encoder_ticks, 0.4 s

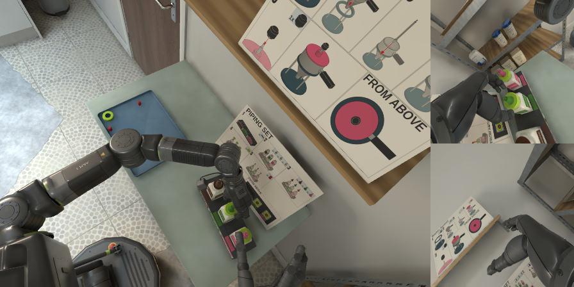R joints 69 -1 -2 121 11 -80 84, 531 -123 553, 63 77 11, 73 -63 26, 96, tips 15 -12 123, 21 106 124, 4 106 125, -13 107 122, -28 104 102. L joints 96 15 -75 55 107 -75 -44, 603 14 193, 0 0 -100, -14 99 0, 53, tips 18 -11 125, 24 -79 126, 6 -79 126, -10 -42 57, -22 -42 53. Torso joints 238. Base. Camera 359 -83 1067, 30 34 -89, 88 -45 13
2835,2034,2022,3425,2176,1136,3008,96,15,-12,123,21,106,124,4,106,125,-13,107,122,-28,104,102,3142,2221,1194,2675,3263,1192,1552,53,18,-11,125,24,-79,126,6,-79,126,-10,-42,57,-22,-42,53,238,0,0,2048

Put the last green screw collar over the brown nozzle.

2834,2034,2022,3425,2176,1136,3008,96,15,-12,123,21,106,124,4,106,125,-13,107,122,-28,104,102,3162,2389,1192,2874,3265,1198,1671,52,15,-13,124,24,-80,126,6,-80,125,-10,-39,63,-22,-40,58,238,0,0,2048
